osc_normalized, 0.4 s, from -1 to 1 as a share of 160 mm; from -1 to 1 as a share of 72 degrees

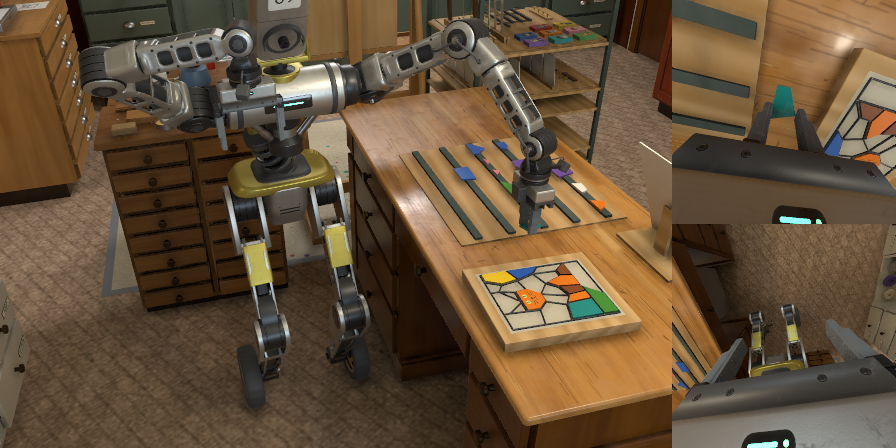R 317 -126 352, 0 0 -100, 0 -100 0, 110. L 446 478 71, 0 0 -100, 100 -6 0, 32. Base. Camera 1571 -309 931, -81 23 -54, 30 95 -5

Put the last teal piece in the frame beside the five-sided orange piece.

[0.000, 0.000, 0.000, 0.000, 0.000, 0.000, -1.00, 0.001, -0.002, -0.003, 0.000, 0.000, 0.000, 0.47, 0.569, -0.022, -0.057]
